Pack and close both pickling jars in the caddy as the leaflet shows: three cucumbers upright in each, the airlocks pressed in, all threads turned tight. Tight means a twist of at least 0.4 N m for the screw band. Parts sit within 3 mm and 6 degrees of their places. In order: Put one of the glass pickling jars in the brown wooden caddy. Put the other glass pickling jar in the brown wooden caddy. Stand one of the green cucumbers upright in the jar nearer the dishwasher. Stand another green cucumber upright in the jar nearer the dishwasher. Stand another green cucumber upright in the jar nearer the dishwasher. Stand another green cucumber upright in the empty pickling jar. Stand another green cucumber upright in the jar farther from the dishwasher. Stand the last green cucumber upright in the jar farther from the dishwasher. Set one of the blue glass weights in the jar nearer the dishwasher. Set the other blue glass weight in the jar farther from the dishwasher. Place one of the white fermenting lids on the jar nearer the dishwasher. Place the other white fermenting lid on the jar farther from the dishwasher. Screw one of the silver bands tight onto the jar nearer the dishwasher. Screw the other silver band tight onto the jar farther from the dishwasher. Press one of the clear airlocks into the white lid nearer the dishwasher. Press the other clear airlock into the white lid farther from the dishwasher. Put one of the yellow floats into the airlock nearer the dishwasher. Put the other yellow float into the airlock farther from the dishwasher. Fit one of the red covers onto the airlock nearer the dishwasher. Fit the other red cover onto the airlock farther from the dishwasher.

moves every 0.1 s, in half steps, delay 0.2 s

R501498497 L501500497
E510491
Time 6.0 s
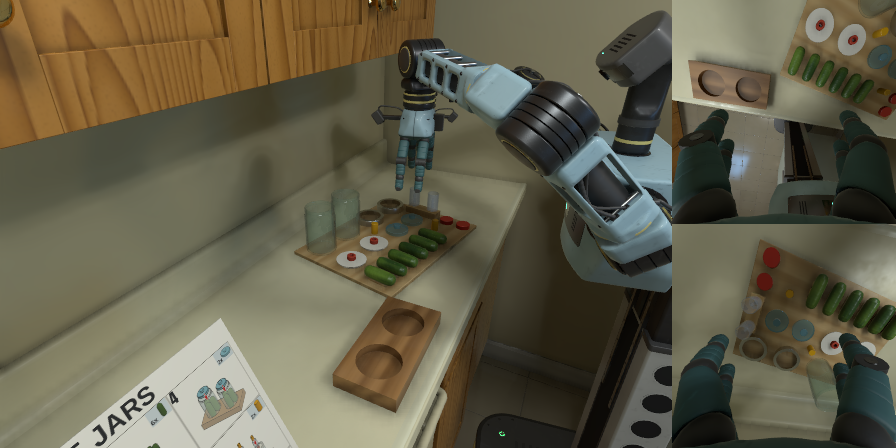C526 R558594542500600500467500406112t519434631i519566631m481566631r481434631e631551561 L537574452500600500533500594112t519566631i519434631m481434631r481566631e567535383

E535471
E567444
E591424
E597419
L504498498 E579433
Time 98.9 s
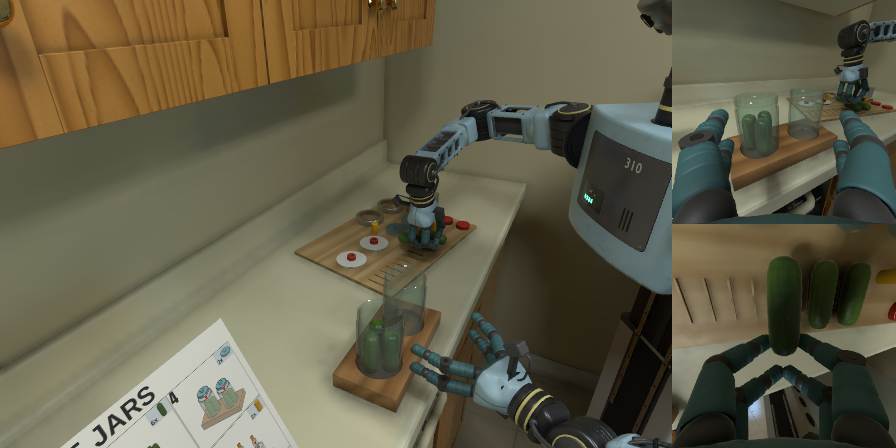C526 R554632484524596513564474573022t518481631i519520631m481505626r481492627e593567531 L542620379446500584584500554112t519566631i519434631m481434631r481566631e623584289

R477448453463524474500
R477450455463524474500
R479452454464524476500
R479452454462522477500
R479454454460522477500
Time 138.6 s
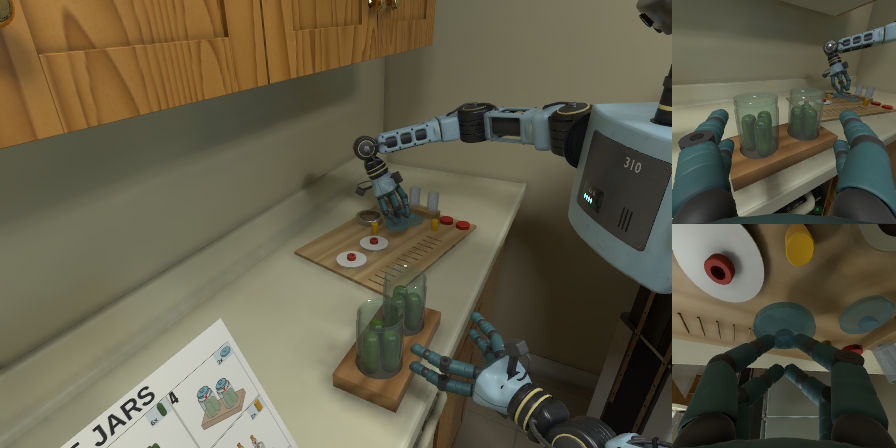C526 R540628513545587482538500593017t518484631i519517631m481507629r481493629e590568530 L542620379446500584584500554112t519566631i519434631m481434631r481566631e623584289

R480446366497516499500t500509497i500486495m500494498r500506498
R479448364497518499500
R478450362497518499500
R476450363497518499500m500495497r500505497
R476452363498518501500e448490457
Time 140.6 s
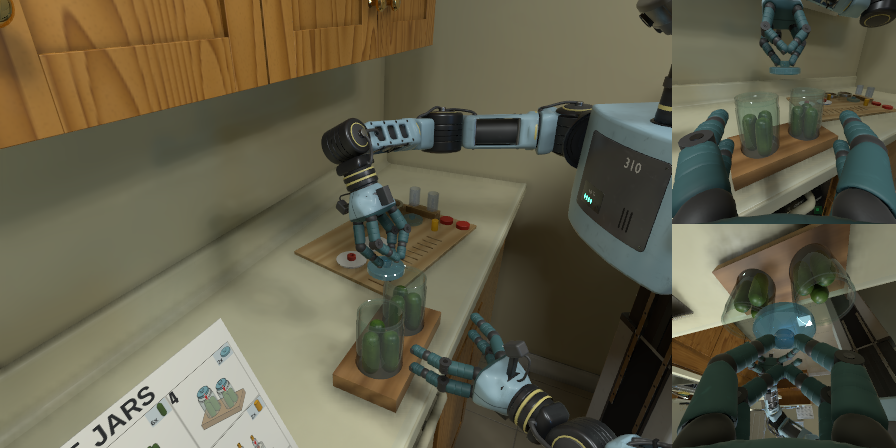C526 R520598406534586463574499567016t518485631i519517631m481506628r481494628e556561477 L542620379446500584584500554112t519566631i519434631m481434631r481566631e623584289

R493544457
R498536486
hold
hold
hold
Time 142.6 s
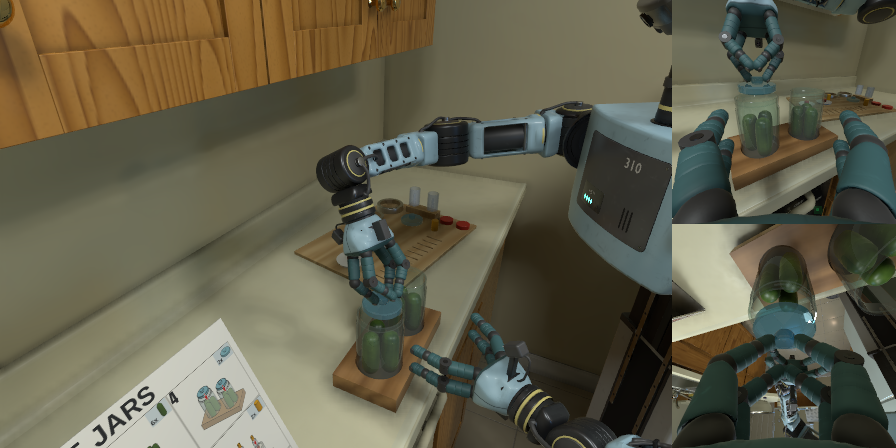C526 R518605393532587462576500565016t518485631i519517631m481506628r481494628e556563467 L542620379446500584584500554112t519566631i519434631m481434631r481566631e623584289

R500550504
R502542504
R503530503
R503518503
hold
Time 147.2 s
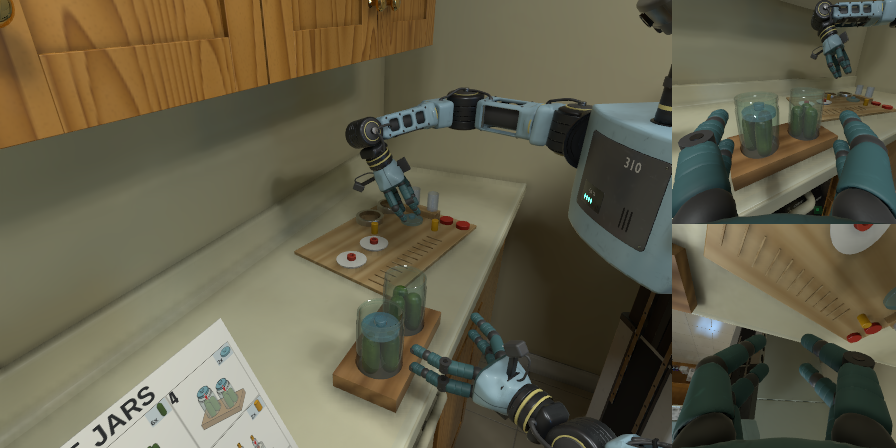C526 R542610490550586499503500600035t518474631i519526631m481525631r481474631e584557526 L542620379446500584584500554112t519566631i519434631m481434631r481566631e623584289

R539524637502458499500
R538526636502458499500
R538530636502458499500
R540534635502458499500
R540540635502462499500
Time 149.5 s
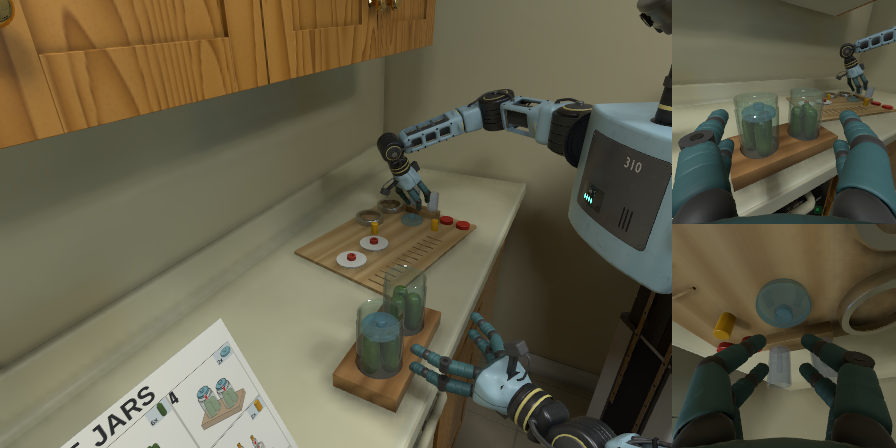C526 R558634550543587525450500587035t518474631i519526631m481525631r481474631e607562537 L542620379446500584584500554112t519566631i519434631m481434631r481566631e623584289

hold
R499514498
R497530497
R497542497
R497542497
R499534498
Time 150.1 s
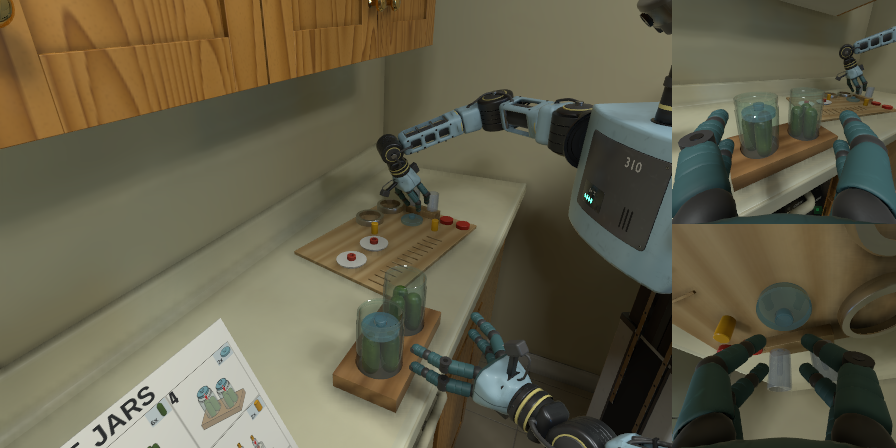C526 R557637550544586525450500587035t518474631i519526631m481525631r481474631e605563537 L542620379446500584584500554112t519566631i519434631m481434631r481566631e623584289

R502524499
R504514498
R504506498
hold
Rt500506500i500494500m500494500r500507500
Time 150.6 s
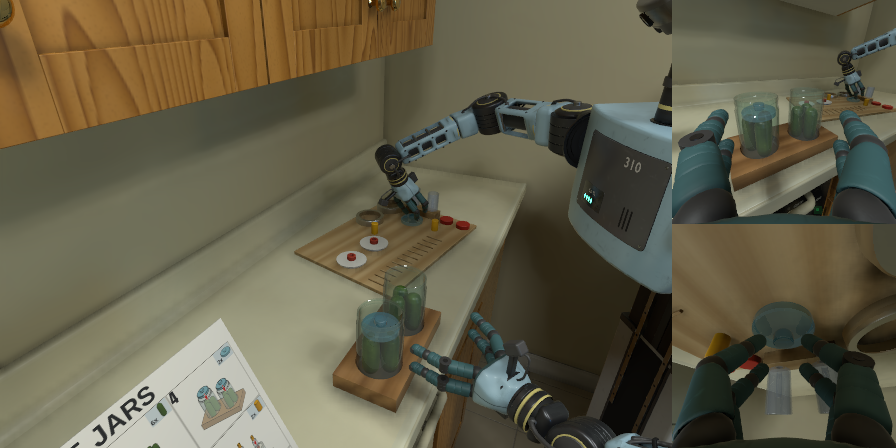C526 R557642550544586525450500587035t518474631i519526631m481525631r481474631e603564536 L542620379446500584584500554112t519566631i519434631m481434631r481566631e623584289

Rt500512500i500488500m500488500r500513500
Rt501512500m500488500
Rt501502499i500497499m500497499r500504499
Rt500504498i500492497m500493497r500507497
Rt500507497i500487495m500490496r500511495
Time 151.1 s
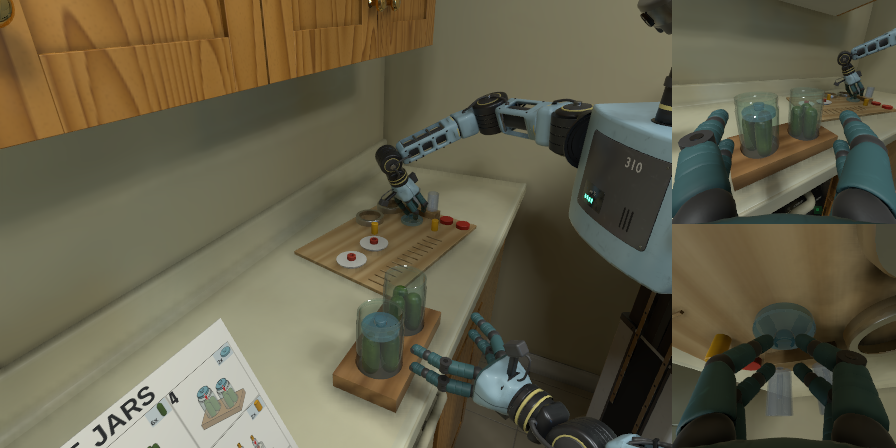C526 R557642550543587525450500587018t518484631i519518631m481515631r481485631e603564536 L542620379446500584584500554112t519566631i519434631m481434631r481566631e623584289

Rt500508497m500490496
Rt500508497m500493497r500508497
Ri500488496
hold
Rt500508498m500497499r500503499
hold
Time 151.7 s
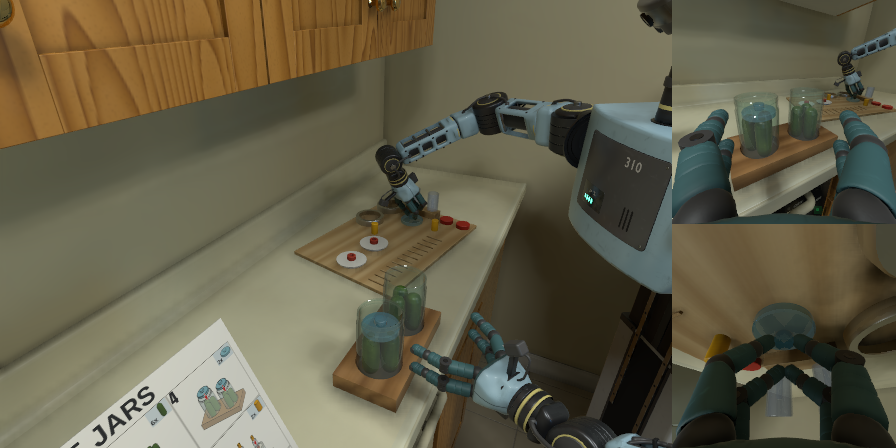C526 R557642550543587525450500587016t518484630i519517630m481507628r481494628e603564536 L542620379446500584584500554112t519566631i519434631m481434631r481566631e623584289

hold
R501480497
R500460489
R496446463t500506498i500489497m500498500r500501500
R490440433500504500500t500503499i500493498m500502501r500497501
R484442403500508500500t500504498i500492497m500501500r500499500e479486496
R480444383499512498500t500505498i500490496m500499499r500501499e466484490
R477446371499514498500t500507498i500489496m500497499r500503499
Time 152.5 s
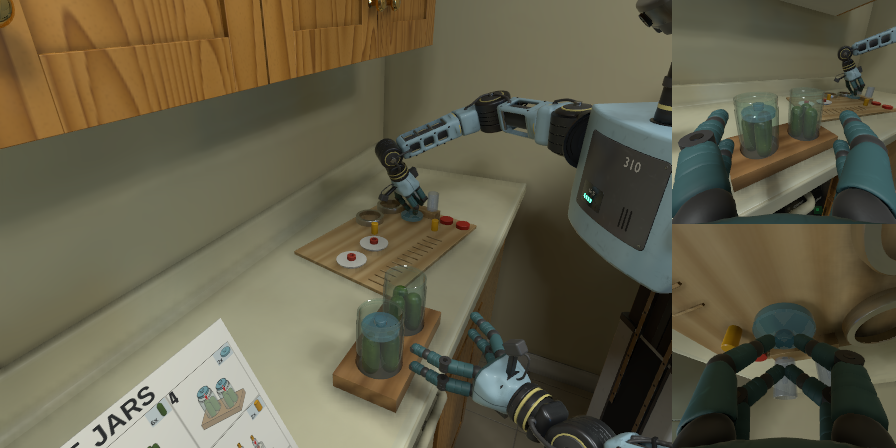C526 R556635544543587525451500587017t518484631i519517631m481508628r481493628e604562536 L542620379446500584584500554112t519566631i519434631m481434631r481566631e623584289

R478448366499516498500t500508498i500488496m500496499r500504499
R477450365499518498500r500504498
R479454364499520498500t500508497i501487495
R479456364500520500500
R479456364500520500500
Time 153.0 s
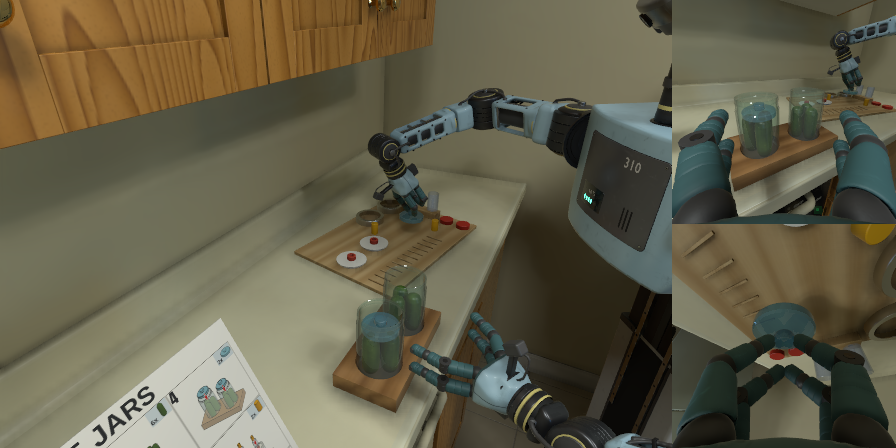C526 R551624515546587520461500592016t518484631i519517631m481507628r481494628e595560533 L542620379446500584584500554112t519566631i519434631m481434631r481566631e623584289

R478456362498520501500e432488456
R477458360497520499500e429484449
R477460360497520499500e426478442
R477460360497520499500e428470434
R476460363498520501500
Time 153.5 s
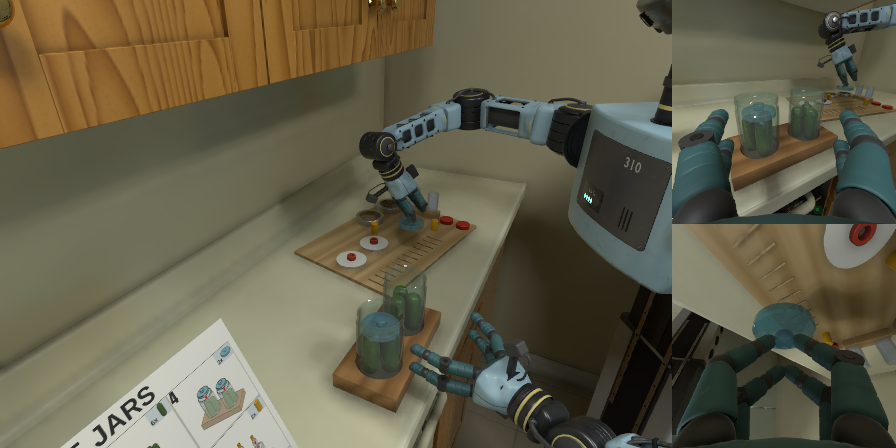C526 R546615488548587514473500596016t518485631i519517631m481507628r481494627e581557524 L542620379446500584584500554112t519566631i519434631m481434631r481566631e623584289

R476462363498520501500
R478462362500520500500
R477464360500520500500
R477466360498520501500
R477468360498520501500
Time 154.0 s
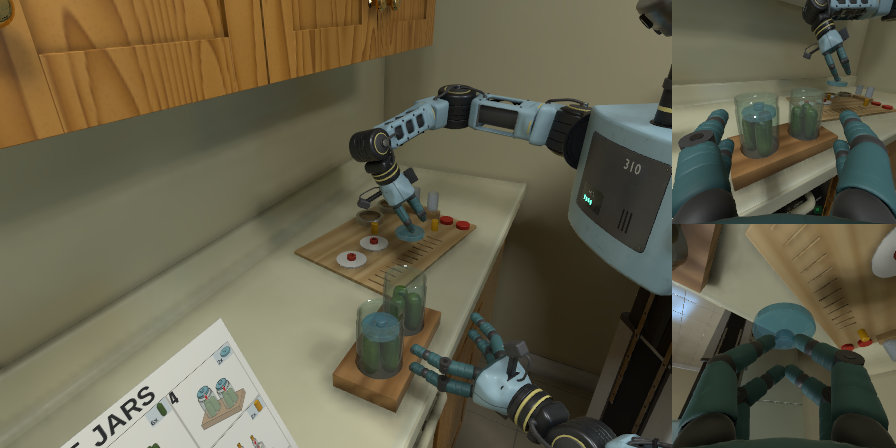C526 R541609463550586508484499599016t518485631i519517631m481507628r481494627e568553509 L542620379446500584584500554112t519566631i519434631m481434631r481566631e623584289

R477472360498518501500e453490396
R478474362498516501500e460490391
R481482374498512501500e467492393
R485492389
R490508422498506501500
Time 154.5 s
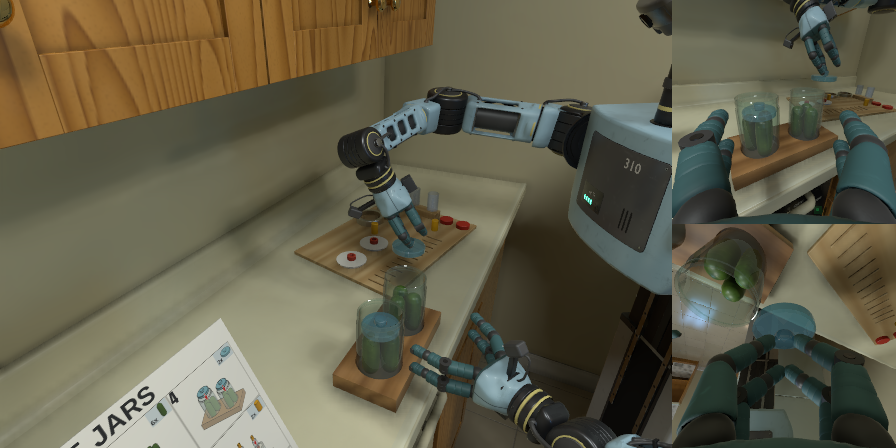C526 R536602433551586502497499600016t518485630i519517631m481507628r481494627e559551489 L542620379446500584584500554112t519566631i519434631m481434631r481566631e623584289

R494522455
R499522481
hold
R502504499
hold
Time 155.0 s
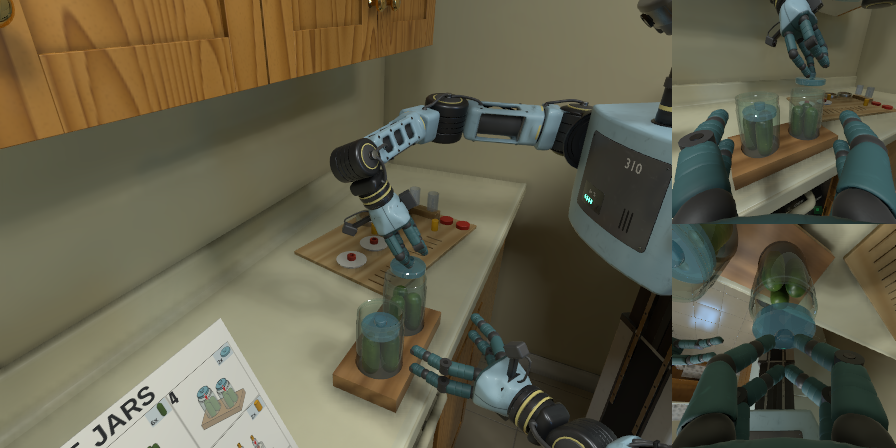C526 R534605422551586500500500600016t518485630i519517631m481507628r481494627e557553480 L542620379446500584584500554112t519566631i519434631m481434631r481566631e623584289

hold
hold
hold
hold
hold
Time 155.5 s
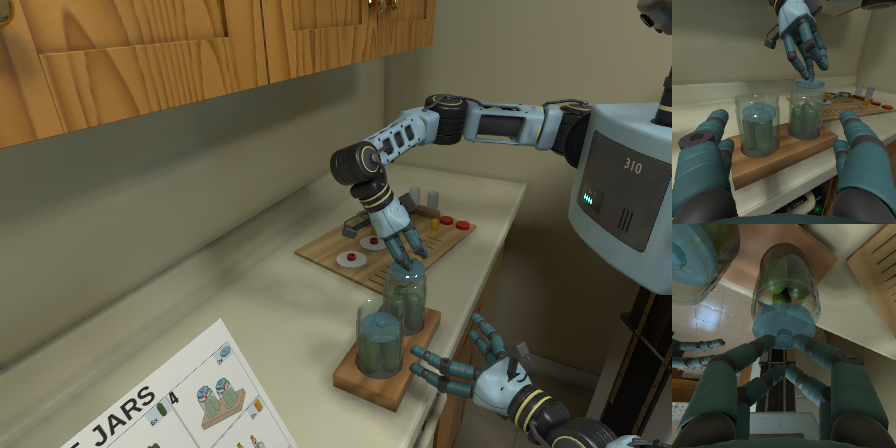C526 R534605422551586500500500600016t518485630i519517631m481507628r481494627e557553480 L542620379446500584584500554112t519566631i519434631m481434631r481566631e623584289

hold
R503498503t500507498i501487495m500497498
R504500505i501487495
Ri501487495
Ri501487495
Ri501487495r500503499
R503498503i501487495
Ri501487495
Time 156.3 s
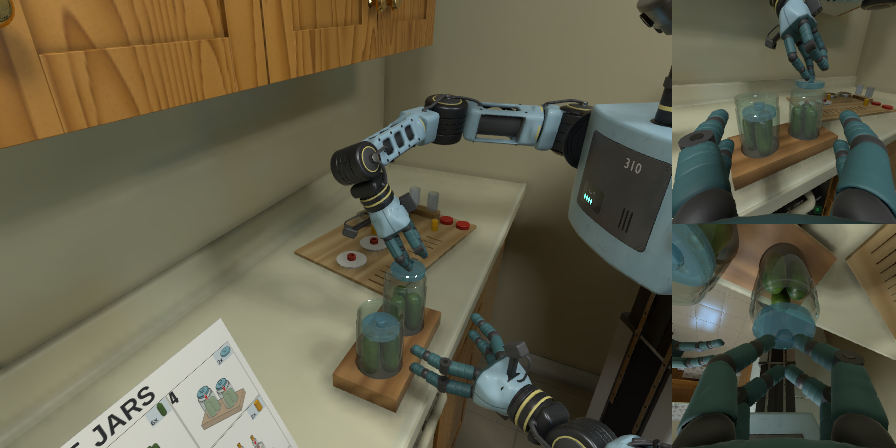C526 R534606422551586500500500600016t518484631i519517631m481507628r481494628e557553480 L542620379446500584584500554112t519566631i519434631m481434631r481566631e623584289

Ri501487495
R499506503i502487495
R495524504498500501500i502487495
R494540502i502487495
R497550503i502487495
R499546503i502487495
R502538504i502487495
R502524504i502487495
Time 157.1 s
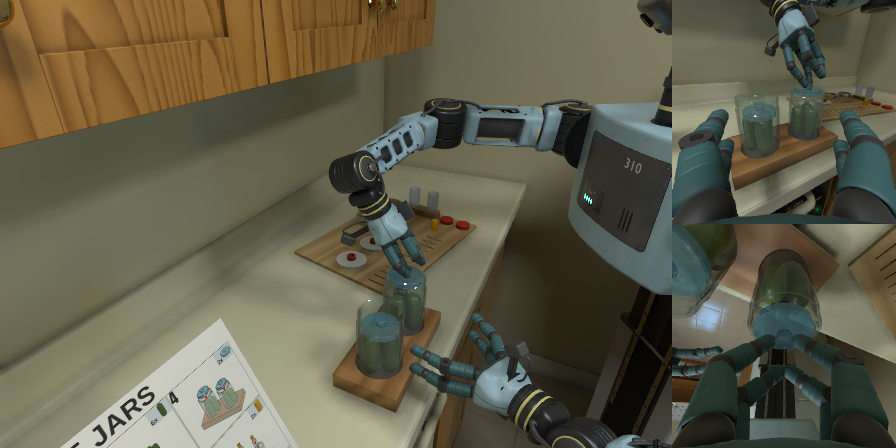C526 R533613423551586500500501600016t518484631i519517631m481507628r481494628e557557479 L542620379446500584584500554112t519566631i519434631m481434631r481566631e623584289

R503512503i502487495
Ri502487495
Ri502487495
Ri502487495
Ri502487495
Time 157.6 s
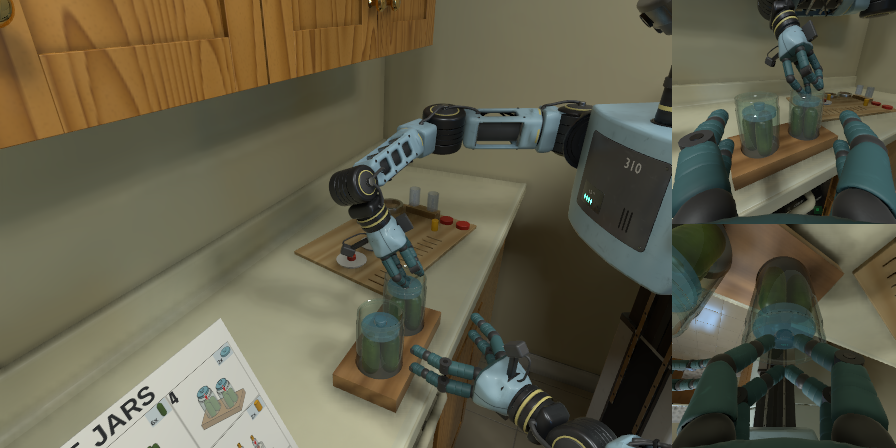C526 R533616423550586500500501600016t518484631i519517631m481507628r481494628e557558479 L542620379446500584584500554112t519566631i519434631m481434631r481566631e623584289

Rt500506498i501490496m500498499
Rt500502500i500497499m500499500r500501500
Rt500499500i500501500m500501500r500499500
Rt500497500i500503500m500503500r500497500
Rt500497500i500503500m500503500r500497500
Rt500498500i500501500m500506501r500492501
Rt500499500m500507502r500491502
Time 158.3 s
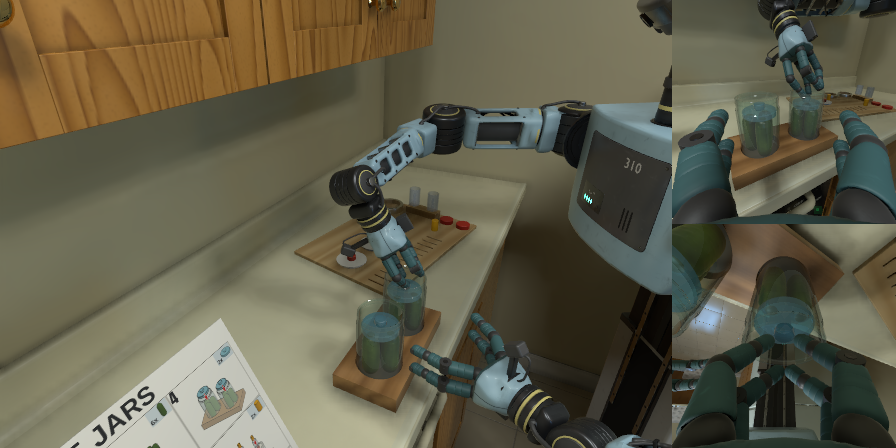C526 R533616423550586500500501600022t518481631i519520631m481510628r481491628e557558479 L542620379446500584584500554112t519566631i519434631m481434631r481566631e623584289

Rm500507502r500492502
Ri500501500m500506502r500494502
hold
hold
R502476504
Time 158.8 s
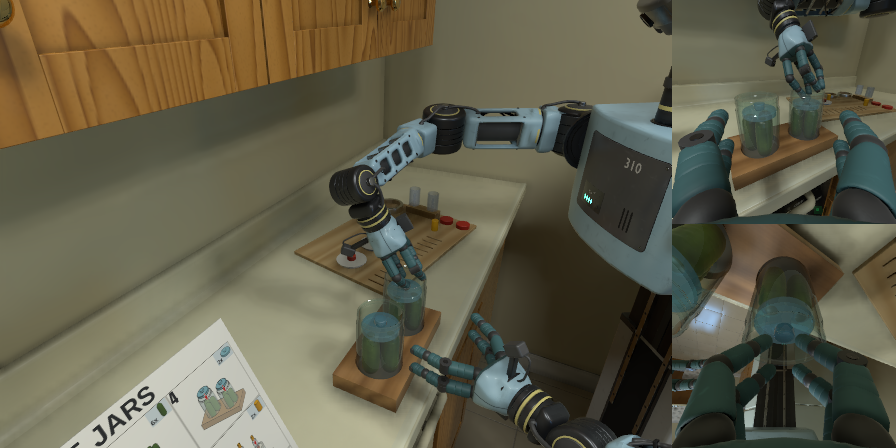C526 R533616423550586500500501600023t518481631i519520631m481518630r481482631e557558479 L542620379446500584584500554112t519566631i519434631m481434631r481566631e623584289

R502454506t500494500i500506500m500507500r500493500
R498444516500498500500t500493500
R492452533498496501500t500495500
R483474563498490505500
R471494592500484511500
R464514614500478515500
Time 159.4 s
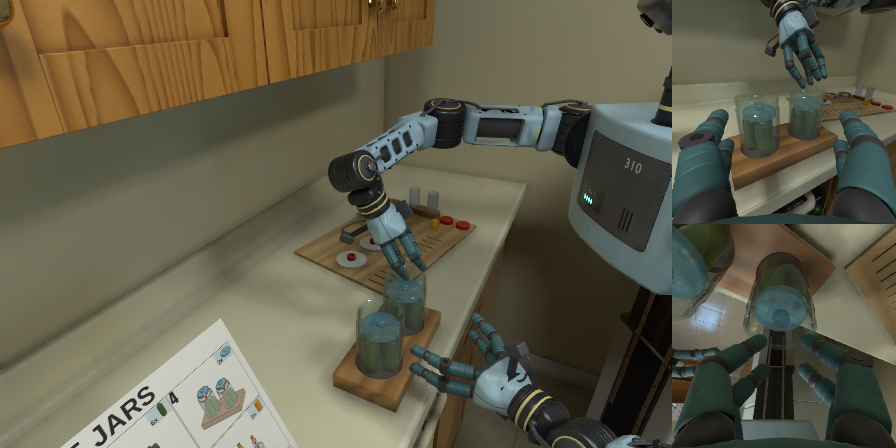C526 R532608425550587500498501600035t518474631i519525631m481525631r481475631e557555482 L542620379446500584584500554112t519566631i519434631m481434631r481566631e623584289

R461526626499474518500m500501501
R462536628498472520500
R462542628498470522500e526498569
R461546626496468523500
R461546626496468523500
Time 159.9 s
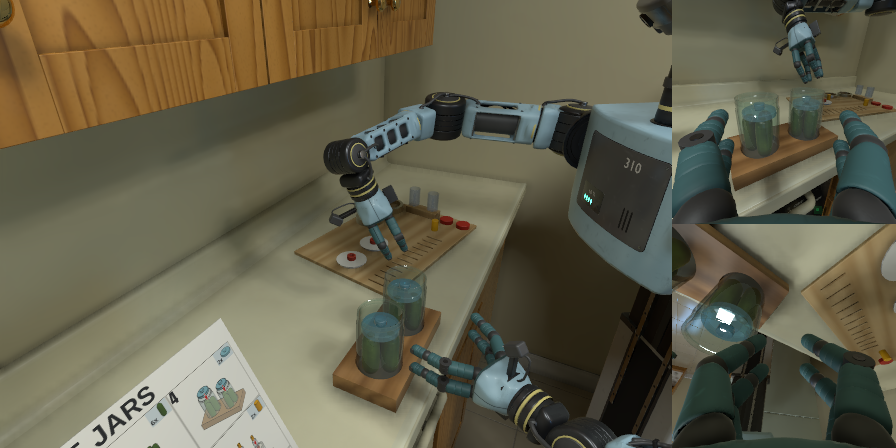C526 R524612448540592505483502599035t518474631i519526631m481526631r481475631e561555496 L542620379446500584584500554112t519566631i519434631m481434631r481566631e623584289

R463550625496468521500
R463552625494470522500
R462556624493470520500
R463556621493472520500
R467556609493476516500
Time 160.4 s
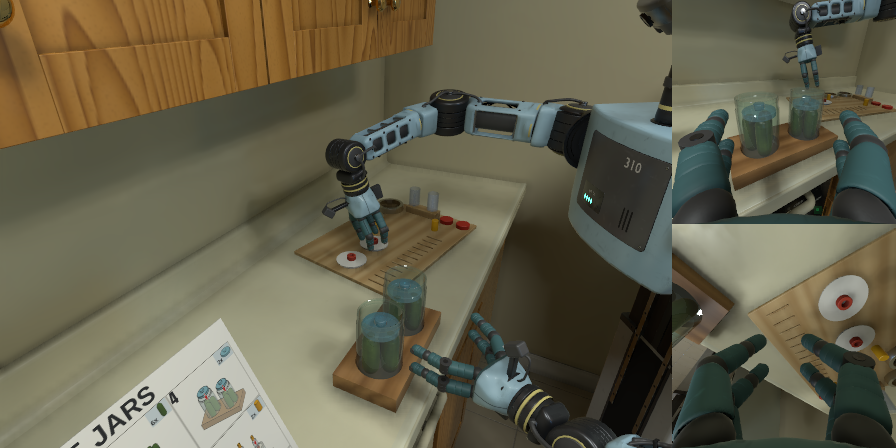C526 R514624476523597508460502592035t518474631i519526631m481526631r481475631e568557509 L542620379446500584584500554112t519566631i519434631m481434631r481566631e623584289

R472554591496482512500
R483550563
R491544536
R498530516
R500516504
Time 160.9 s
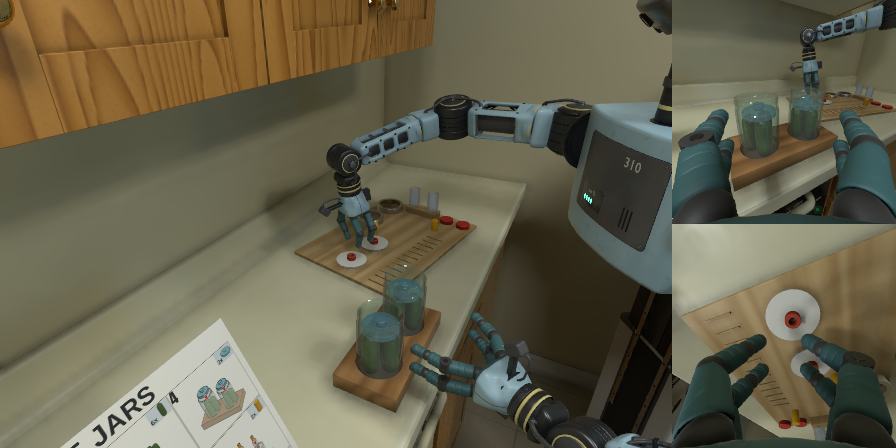C526 R509634493515599507450501586035t518474631i519526631m481526631r481475631e571561514 L542620379446500584584500554112t519566631i519434631m481434631r481566631e623584289

hold
hold
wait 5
R501498497
hold
hold
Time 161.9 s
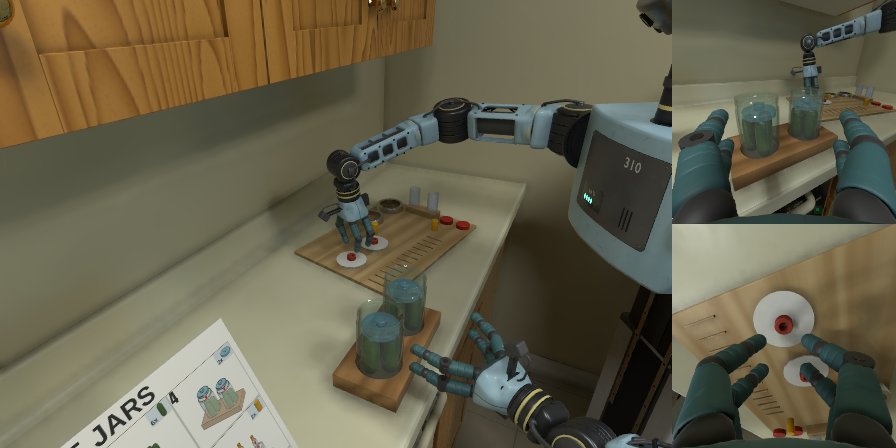C526 R508637493514599508450500586035t518474631i519526631m481526631r481475631e571562514 L542620379446500584584500554112t519566631i519434631m481434631r481566631e623584289

hold
hold
R502514499
R502528499499500503500
R502540499
R502540499
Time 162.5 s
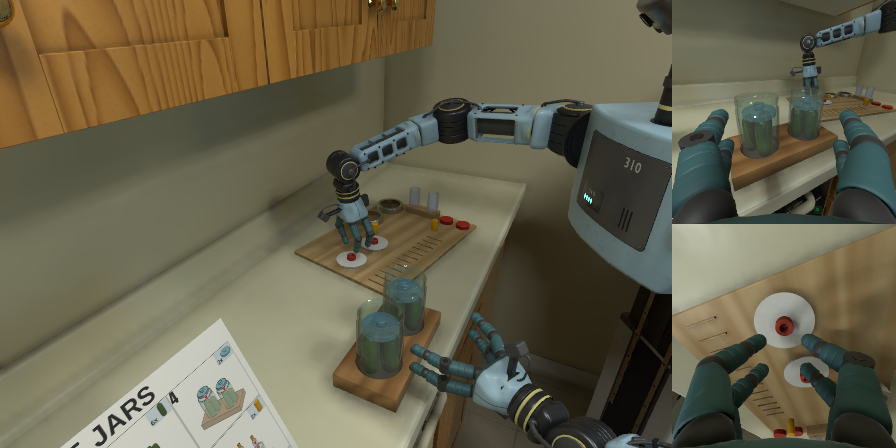C526 R508639493514599508450500586035t518474631i519526631m481526631r481475631e571563513 L542620379446500584584500554112t519566631i519434631m481434631r481566631e623584289

R503532501
R503522501
R503512501
hold
hold
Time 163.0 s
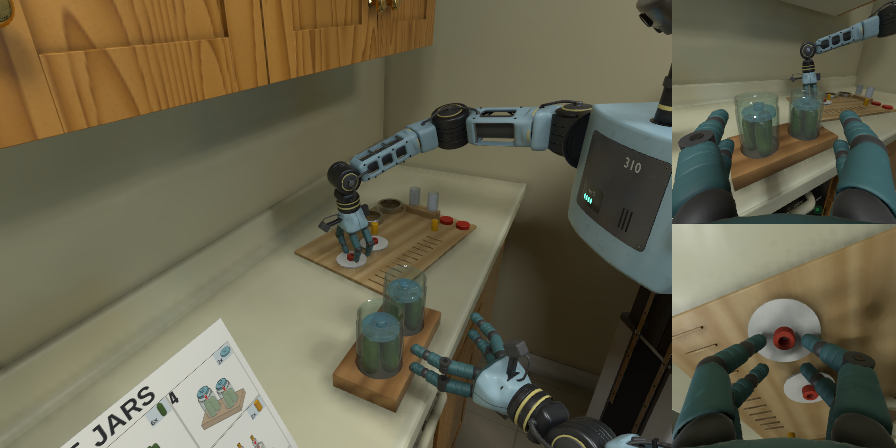C526 R508645493513599507450500586035t518474631i519526631m481526631r481475631e570566512 L542620379446500584584500554112t519566631i519434631m481434631r481566631e623584289

Rt500506500i500495501m500493500r500505501
Rt500512500i500488501m500487500r500511501
R502498499t500512500i500488500m500487500r500511500
Rt500503499i500495499m500495499r500504499
Rt500504497i500493496m500495497r500505497
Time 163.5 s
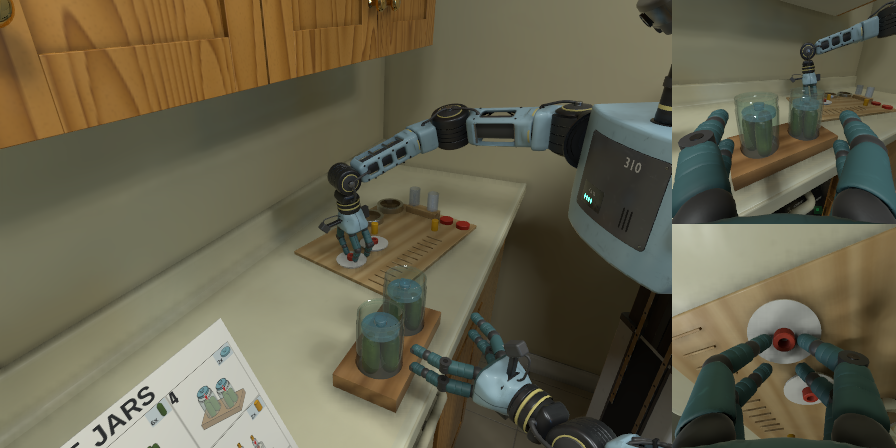C526 R508645493513599507450500586020t518483632i519519632m481516632r481483631e570566512 L542620379446500584584500554112t519566631i519434631m481434631r481566631e623584289

Rt500502498i500495497m500499498r500501498
Rt500505499i500493498m500496499r500504499
Rm500498500
hold
hold
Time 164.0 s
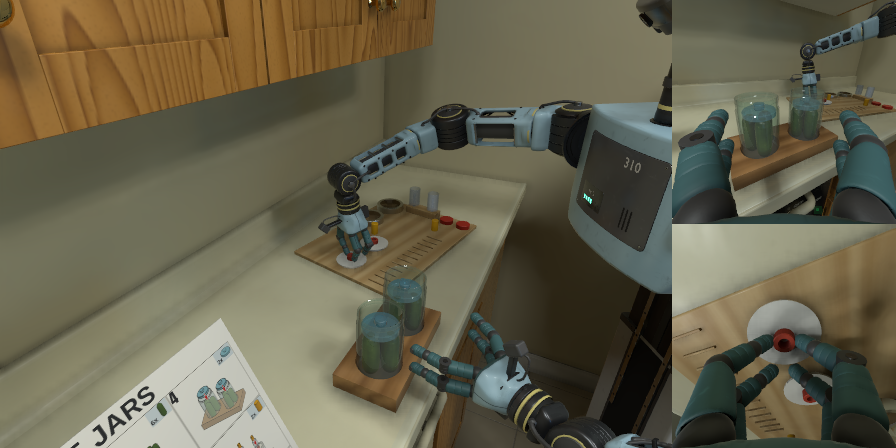C526 R508645493513599507450500586020t518483631i519519631m481512629r481487629e570566512 L542620379446500584584500554112t519566631i519434631m481434631r481566631e623584289

hold
R504476498
R503452492
R505428470
R509416442
R512412417e486460482 Le496502502
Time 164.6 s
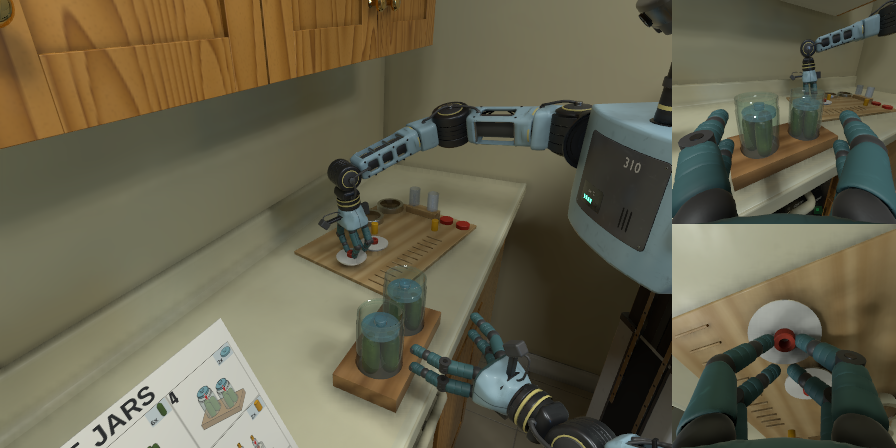C526 R508639492513599507449500586020t518483631i519519631m481511630r481488629e571564513 L542620379446500584584500554112t519566631i519434631m481434631r481566631e623584289

R513414400e480460473
R515420390e474460463
R517426383t500505499i500491498m500498500r500501500e471470456
R516430381t500506498i500490497m500498499r500502499e467472446
R517432378m500498499
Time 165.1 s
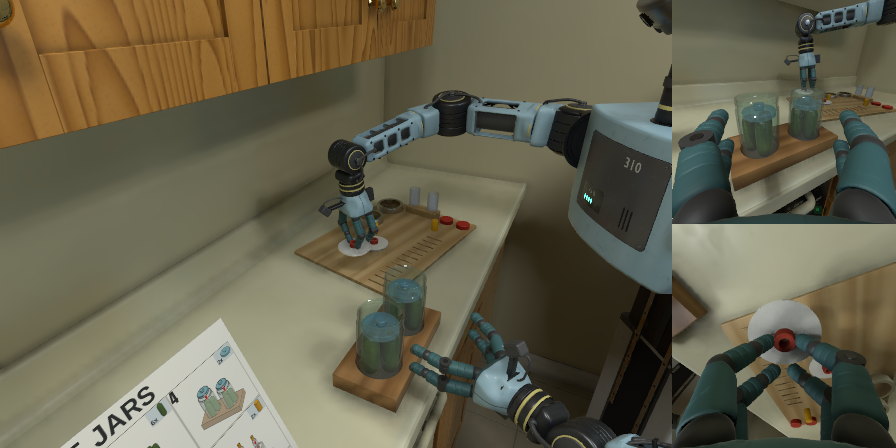C526 R511621470513599508449500586019t518483631i519519631m481510629r481489629e568556509 L542620379446500584584500554112t519566631i519434631m481434631r481566631e623584289

R517436378i500491498m500499500
R516440377t500504499i500493498m500501501r500498501
R516442377r500498501
R518446374
R518448374m500501500
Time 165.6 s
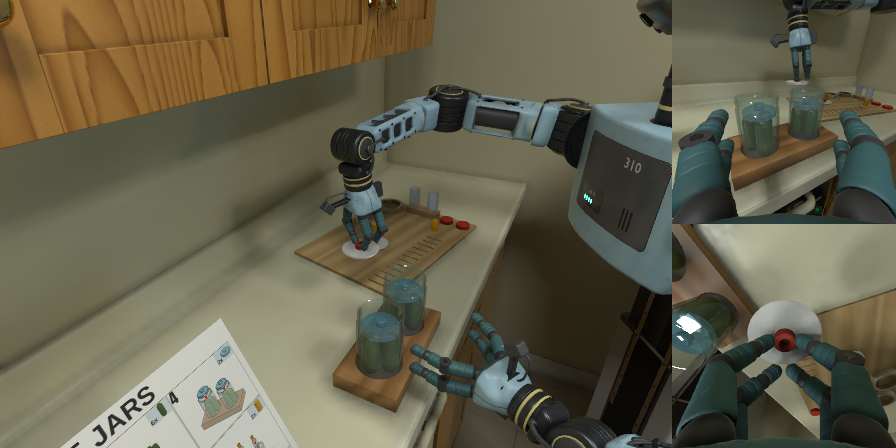C526 R513610447513599508450500586019t518483631i519519632m481510630r481489629e562551496 L542620379446500584584500554112t519566631i519434631m481434631r481566631e623584289

R519454371500502500500
R519458371
R520464369
R520476369
R518488369
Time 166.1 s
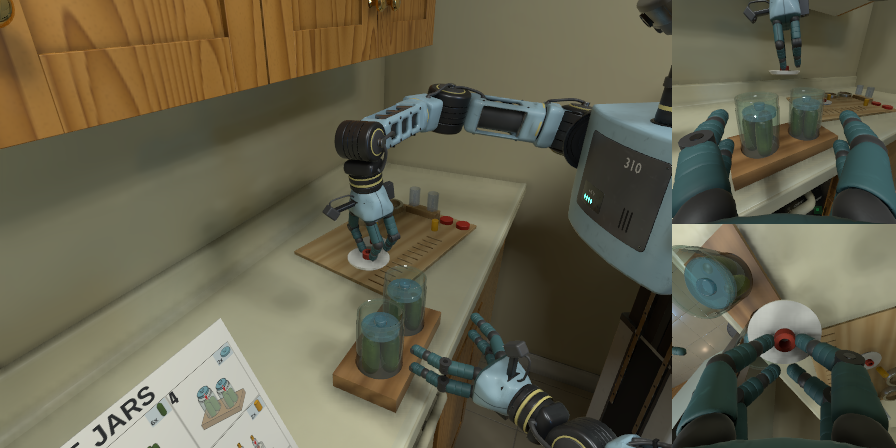C526 R516601421513599508450500587019t518483631i519519632m481511630r481488629e557547476 L542620379446500584584500554112t519566631i519434631m481434631r481566631e623584289

R517512387i500491498m500499500r500501500
R514534408t500505498i500491497m500498499
R511550442t500506498i500490497r500502499
R506552472m500498499
R504538494
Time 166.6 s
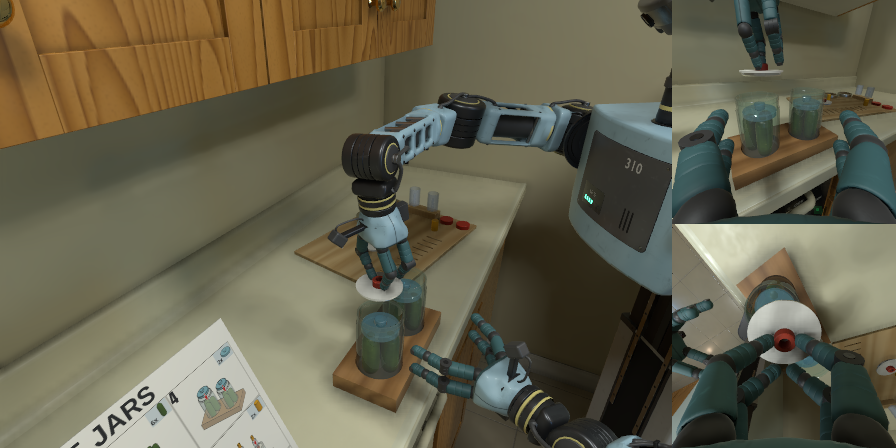C526 R519603399514599508450500587019t518483631i519518632m481509629r481489629e559550455 L542620378446500584584500554112t519566631i519434631m481434631r481566631e623584289

R503520501
Rt500505498i500491497m500501500
Rt500504499i500493498m500502501r500498501
hold
hold
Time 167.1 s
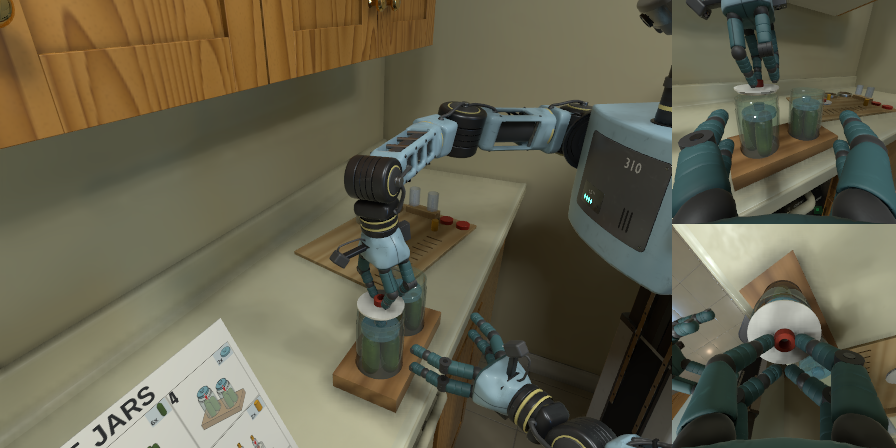C526 R519608398513599508450500587019t518483631i519519632m481510629r481489629e558552454 L542620379446500584584500554112t519566631i519434631m481434631r481566631e623584289

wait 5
R504498505
hold
hold
hold
hold
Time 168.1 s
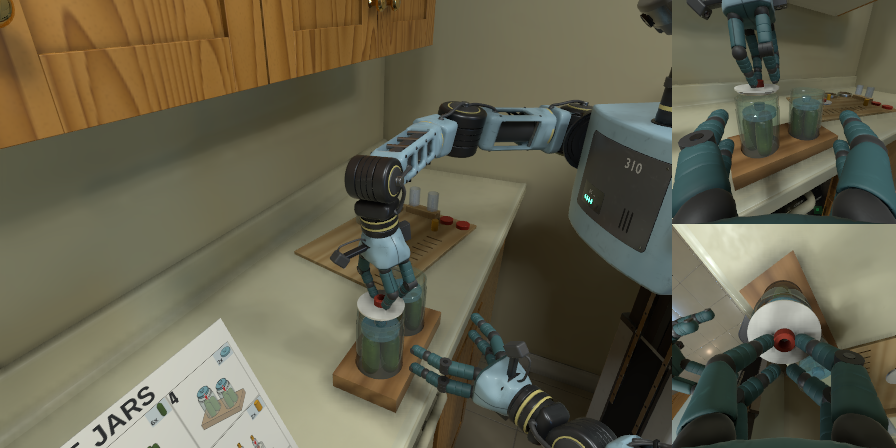C526 R519608398513599508450500587019t518483631i519518632m481510630r481488629e558552455 L542620379446500584584500554112t519566631i519434631m481434631r481566631e623584289

R502502504
R502506504
R501510502500498500500
R503512501
R503514501
R503514503
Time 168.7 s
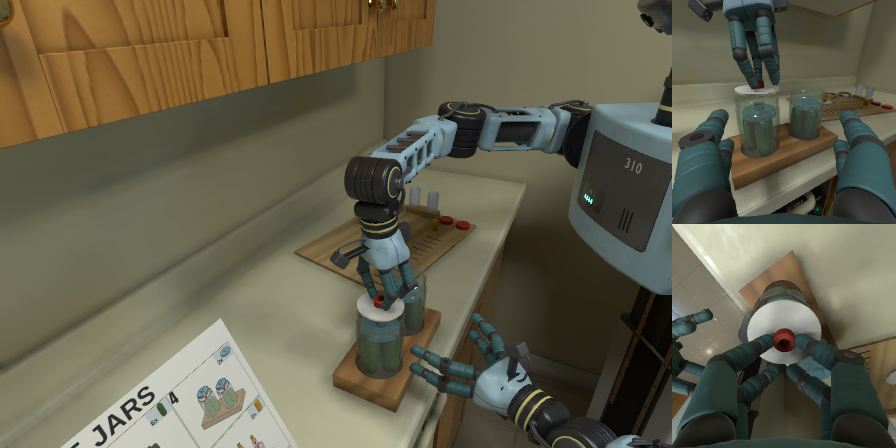C526 R519609398513599508450500586019t518483631i519518632m481510630r481488629e558553455 L542620379446500584584500554112t519566631i519434631m481434631r481566631e623584289

R503514503
R503512503
R503498503
hold
hold
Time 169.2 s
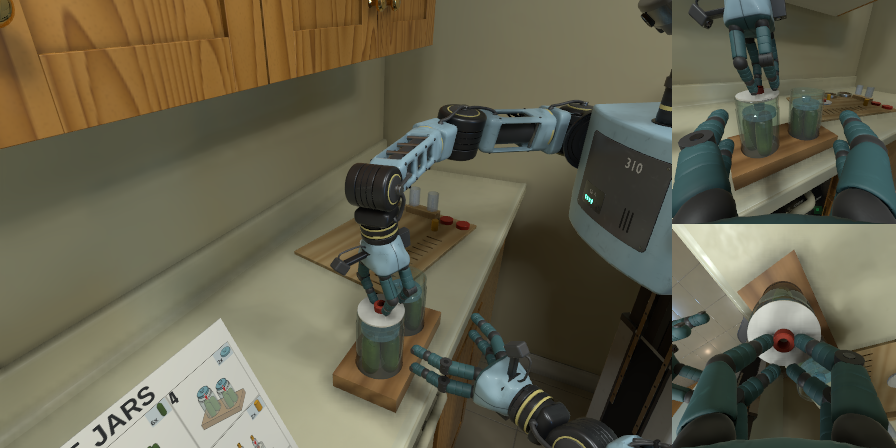C526 R519611398513599508449499586019t518482631i519518631m481510630r481488629e558554455 L542620379446500584584500554112t519566631i519434631m481434631r481566631e623584289

R502498504
hold
hold
hold
R503502503
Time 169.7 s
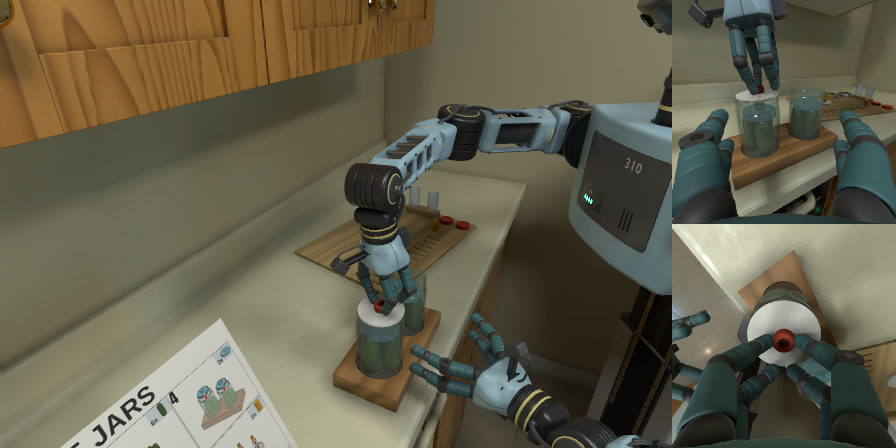C526 R519611398513599508449500586019t518482631i519518632m481510630r481488629e558554455 L542620379446500584584500554112t519566631i519434631m481434631r481566631e623584289

R503504503
R503506503
R502508506
hold
R502498504
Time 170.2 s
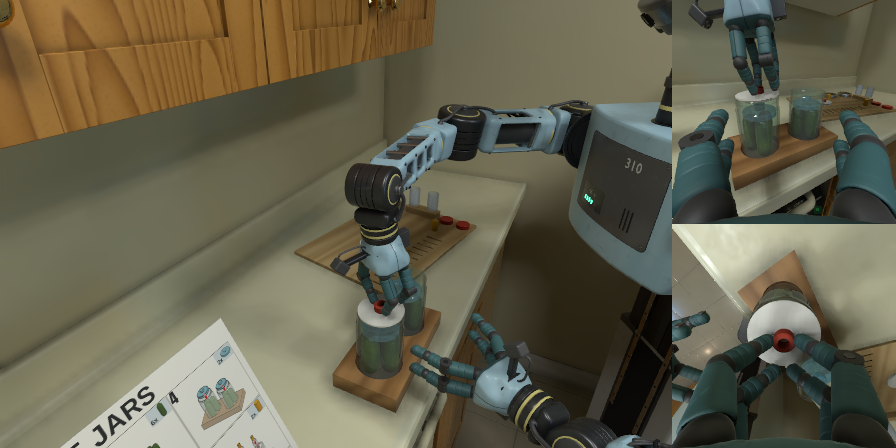C526 R519612398513599508449500586019t518483631i519518631m481510630r481488629e558554455 L542620379446500584584500554112t519566631i519434631m481434631r481566631e623584289

R502498504500500500500i500493498r500501500
hold
hold
Rt500506498
hold
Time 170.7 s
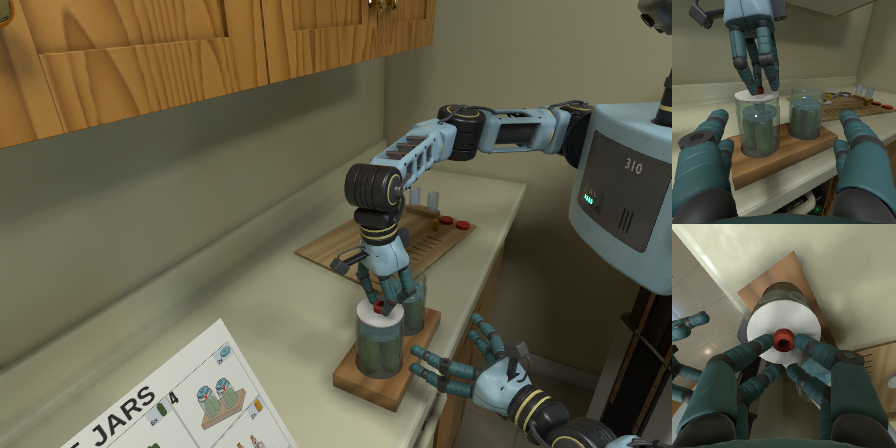C526 R519612398513599508449500586019t518482631i519518631m481510630r481489629e558554455 L542620379446500584584500554112t519566631i519434631m481434631r481566631e623584289

Rt500504499i500495499
R503500503t500501500i500498500
Rt500499500i500501500m500501500r500499500
Rt500497500i500503500m500504500r500496500
Rt500495499i500505499m500506500r500494500
